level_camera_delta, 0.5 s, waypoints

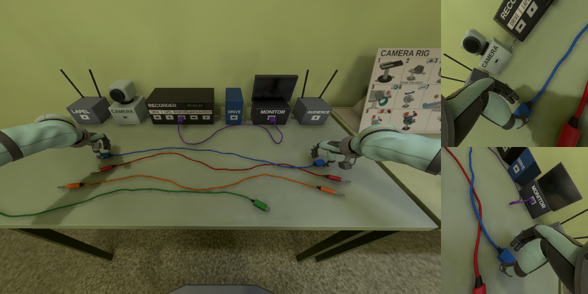R 373 420 360, 13 99 4, -32 0 95, 36, tips 13 15 104, 18 64 105, 3 63 105. L -459 419 403, -14 99 -2, 12 0 -99, 33, tips 13 -18 104, 18 -62 105, 4 -64 105. Base. Head 0 32. Camera 447, 0 70 72, 100 0 0

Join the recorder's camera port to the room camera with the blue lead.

R500512500500500500499t500500500i500500500m500498500 L500512500500500500503t500501500i500500500m500502500 B500500500
